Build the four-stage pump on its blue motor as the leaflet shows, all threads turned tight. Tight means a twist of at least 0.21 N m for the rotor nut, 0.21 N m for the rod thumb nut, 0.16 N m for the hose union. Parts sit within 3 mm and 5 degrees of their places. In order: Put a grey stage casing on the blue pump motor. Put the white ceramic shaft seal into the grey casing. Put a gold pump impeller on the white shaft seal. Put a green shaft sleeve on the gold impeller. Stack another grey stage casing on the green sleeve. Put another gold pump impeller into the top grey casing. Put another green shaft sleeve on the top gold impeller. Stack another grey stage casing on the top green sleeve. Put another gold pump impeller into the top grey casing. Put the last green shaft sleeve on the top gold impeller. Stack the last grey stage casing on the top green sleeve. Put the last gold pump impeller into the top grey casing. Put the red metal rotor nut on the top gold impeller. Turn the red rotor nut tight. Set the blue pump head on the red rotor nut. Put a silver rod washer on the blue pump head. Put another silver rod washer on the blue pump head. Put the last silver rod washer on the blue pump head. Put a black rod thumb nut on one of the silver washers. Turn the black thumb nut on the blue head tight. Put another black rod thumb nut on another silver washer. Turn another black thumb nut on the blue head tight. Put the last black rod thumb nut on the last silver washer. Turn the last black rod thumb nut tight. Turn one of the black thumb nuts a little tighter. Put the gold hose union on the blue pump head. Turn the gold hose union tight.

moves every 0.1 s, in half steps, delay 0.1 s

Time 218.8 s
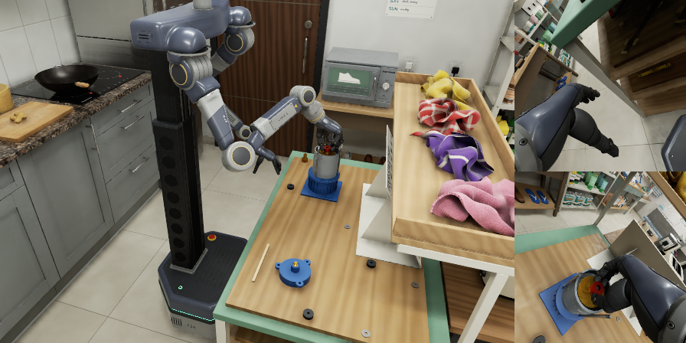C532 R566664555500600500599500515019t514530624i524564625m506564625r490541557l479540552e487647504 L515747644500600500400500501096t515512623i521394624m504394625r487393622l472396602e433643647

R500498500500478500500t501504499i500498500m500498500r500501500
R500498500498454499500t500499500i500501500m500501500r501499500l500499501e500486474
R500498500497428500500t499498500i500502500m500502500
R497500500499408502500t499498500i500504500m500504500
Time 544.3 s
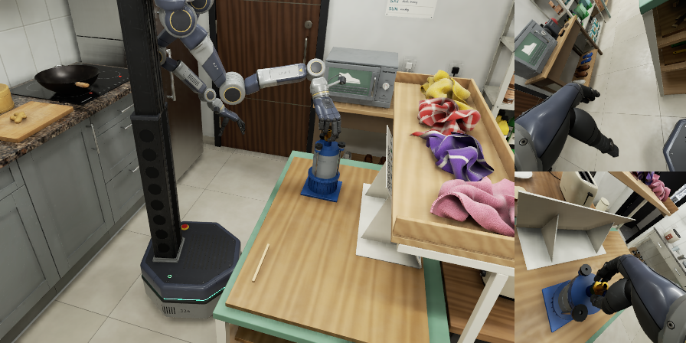C532 R566652555500600500553500415025t515526624i524566625m506567625r491540559l478540554e473621574 L471715685500600500403500474096t515512623i521394624m504394625r487393622l472396602e391611665

R498500499500394500500i500502500m500501500
R498500499500396500500t500498500m500501500r500500502l500500502
R498498499500398500500l500500503e493508448
R498500499500396500500t501500500i500501500l500500503
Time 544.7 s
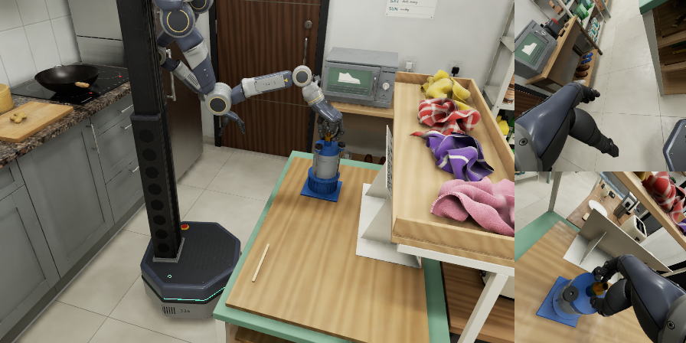C532 R566652555500600500598500478030t514524624i524569625m506569625r491540560l478540555e467625565 L471715685500600500403500474096t515512623i521394624m504394625r487393622l472396602e391611665

R497500497503396500500r500500502l500500503
R497498500503396500500m501500500
R497498500502394501500r500500502
R498498499502402501500t500505500i500495500m500496500r499500504l501499502
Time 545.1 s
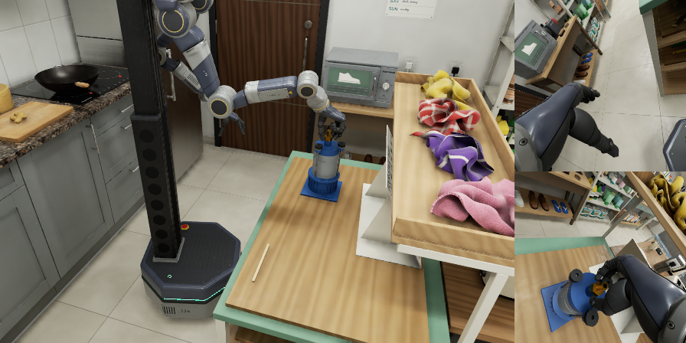C532 R566653555500600499584501554031t515524624i524570625m506569625r491540562l478540558e477620556 L471715685500600500403500474096t515512623i521394624m504394625r487393622l472396602e391611665

R498498499503422500500
R497498500501460498500t500505500i500495500m500496500
R497498500501510498500t500499500i500499500m500496500
R497498500500554500500m500496501
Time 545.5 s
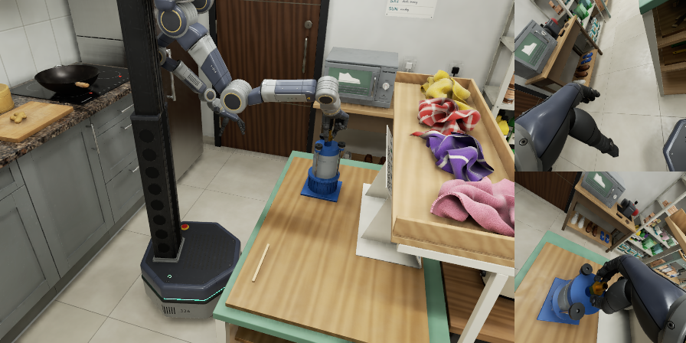C532 R567653555500600500554500584024t515527625i524566626m506566625r490540566l479539560e482616552 L471715684500600500403500474096t515512623i521394624m504394625r487393622l472396602e391611665

R496498502500584500500t500502500i500499500m500501500
R496500502500600500500t501509498i499496499m500498499r500501499l500501499
R497500500500604500500t502516496i499493498m500495497r500500497l501500497
R498498499500604500500t502518495i499491498m500490496l501500497
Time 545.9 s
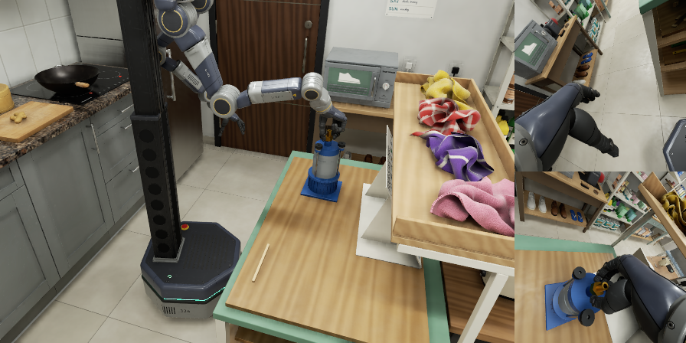C532 R566653555500600500594500535023t515528624i524565625m506566626r490540565l479539559e470624560 L471715685500600500403500474096t515512623i521394624m504394625r487393622l472396602e391611665

R500498500500604500500r500500497l501500497e478508549
R500498500500604500500m499489496r500500497l501500497
R498498499498604499500m499490496r500500497
R498498499498604499500r500500497l500500498
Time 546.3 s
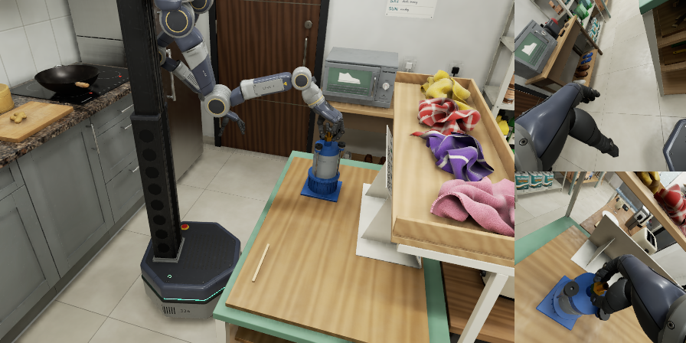C532 R566653555500600501595501468021t515529624i524564625m507565625r490540562l479539556e467625567 L471715685500600500403500474096t515512623i521394624m504394625r487393622l472396602e391611665

R498498499500606500500r500501497l500500498
R497498497500604500500
R497496497499584502500r500501498l500501498
R496496499499554502500t501512497i499495498m500493497
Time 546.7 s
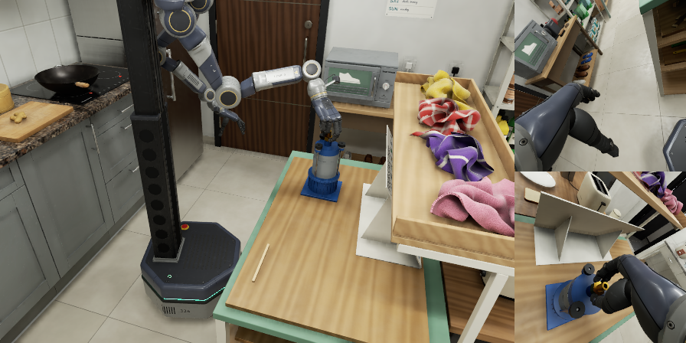C532 R566653555500600500537500407021t515528624i524564625m506565625r490540558l479539553e480616577 L471715685500600500403500474096t515512623i521394624m504394625r487393622l472396602e391611665

R496496499500506500500t500504499i500498499m500498499r500500501l500500501
R496498499500460500500t500499500i500501500m500501500
R497498497500422500500t500498500i500502500m500502500
R497498497500402500500t499497500i500503500m500503500
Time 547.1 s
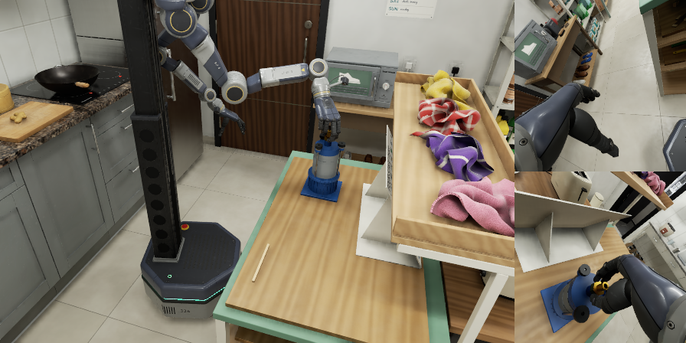C532 R566653555500600500544500410024t516527625i524565625m506567626r490540559l478539554e475620574 L471715685500600500403500474096t515512623i521394624m504394625r487393622l472396602e391610665

R498498499500396500500t499497500i500503500m500504500
R500500500501394498500i500503500m500502500
R500500500501396498500m500501500
R498498499501396498500r500500502l500500502e497504446
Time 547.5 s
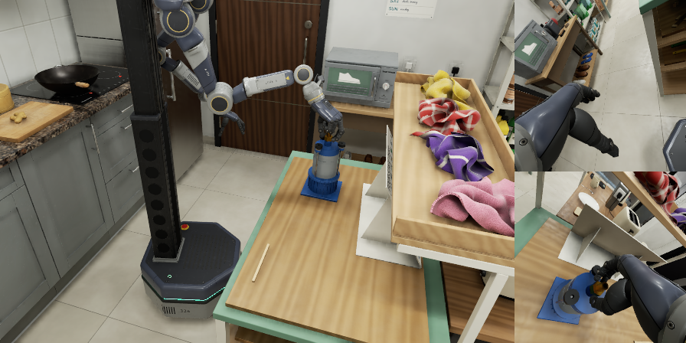C532 R566653555499600500594501467031t515524625i524569625m506570626r490540559l478539554e467625567 L471715685500600500403500474096t515512623i521394624m504394625r487393622l472396602e391611665

R498498499501396498500i499501500r500500504l500500503
R497500497501396498500l500500503
R497498500501396498500r500500504l500500503
R498498499502394501500t500503500i500497500m500497500r500500504l501500503
